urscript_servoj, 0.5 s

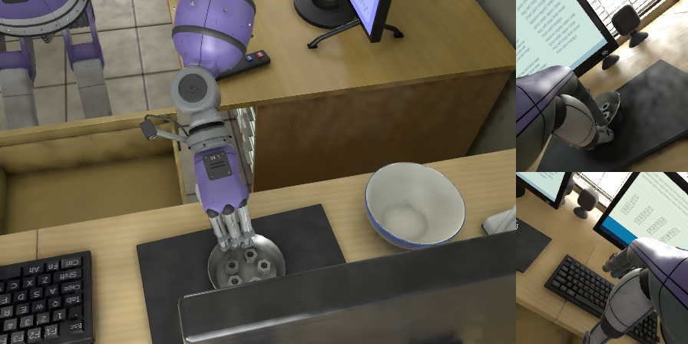R joints 146 11 -81 81 -103 94 -111, 559 50 410, 0 0 -100, 100 0 0, 96, tips 15 -12 123, 21 106 124, 4 106 125, -13 107 122. L joints -33 133 36 89 25 -29 102, 698 326 177, 40 7 -91, -91 -7 -40, 0, tips 16 -40 125, 17 -53 123, 4 -49 120, -12 -62 122. Torso joints 367. Camera 1075 265 853, -58 16 -80, 23 97 4
servoj([2.5481, 0.1868, -1.4218, 1.4080, -1.7920, 1.6437, -1.9432]) # right
rq_move(0) # right
set_thumb([0.015, -0.012, 0.123]) # right
set_index([0.021, 0.106, 0.124]) # right
set_middle([0.004, 0.106, 0.125]) # right
set_ring([-0.013, 0.107, 0.122]) # right
servoj([-0.5673, 2.3186, 0.6245, 1.5570, 0.4332, -0.5052, 1.7726]) # left
rq_move(255) # left
set_thumb([0.016, -0.040, 0.125]) # left
set_index([0.017, -0.053, 0.123]) # left
set_middle([0.004, -0.049, 0.120]) # left
set_ring([-0.012, -0.062, 0.122]) # left
set_torso([0.367])

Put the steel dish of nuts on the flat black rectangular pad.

servoj([-0.5418, 2.3206, 0.6029, 1.5568, 0.4842, -0.4777, 1.7544]) # left
set_thumb([0.015, -0.038, 0.124]) # left
set_index([0.016, -0.055, 0.122]) # left
set_middle([0.004, -0.051, 0.120]) # left
set_ring([-0.012, -0.065, 0.122]) # left
